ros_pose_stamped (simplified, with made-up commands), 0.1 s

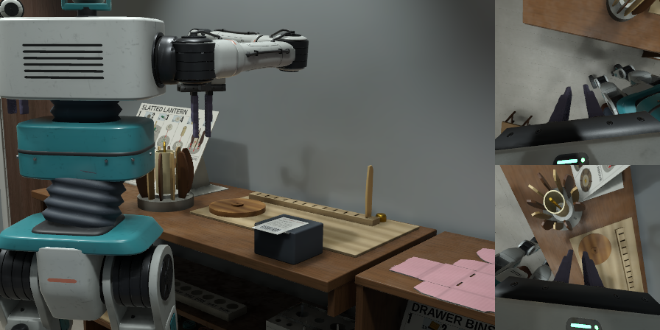R 454 -167 233, 1 1 -100, 47 -88 0, 23. L 300 299 308, 0 0 -100, -26 -97 0, 30. Base. Camera -1257 -539 482, 97 14 -19, 14 -99 0
right_pose: {position: {x: 0.4538, y: -0.1672, z: 0.2328}, orientation: {x: -0.970, y: -0.243, z: -0.004, w: 0.002}}
right_gripper: {position: 0.0234}
left_pose: {position: {x: 0.2996, y: 0.2994, z: 0.3083}, orientation: {x: 0.992, y: -0.129, z: 0.001, w: 0.001}}
left_gripper: {position: 0.0297}
base: {forward: 0.0000, left: 0.0000, turn_left: 0.000}

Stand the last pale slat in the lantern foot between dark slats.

right_pose: {position: {x: 0.4440, y: -0.2292, z: 0.2342}, orientation: {x: -0.985, y: -0.174, z: 0.001, w: 0.000}}
left_pose: {position: {x: 0.2993, y: 0.2995, z: 0.3085}, orientation: {x: 0.992, y: -0.129, z: 0.001, w: 0.000}}
base: {forward: -0.0001, left: 0.0000, turn_left: 0.000}
